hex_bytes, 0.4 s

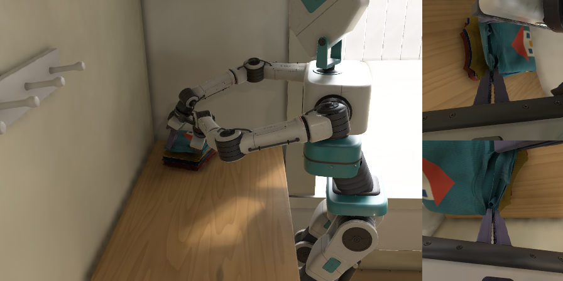R -209 796 1776, -38 89 26, -40 10 -91, 5. L -84 796 1719, -12 76 64, 32 -58 75, 6. Base. Camera 887, -2 40 92, 100 4 0

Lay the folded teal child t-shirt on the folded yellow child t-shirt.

7FE7FE808800800800F677FF7FF809800800800F65800800800
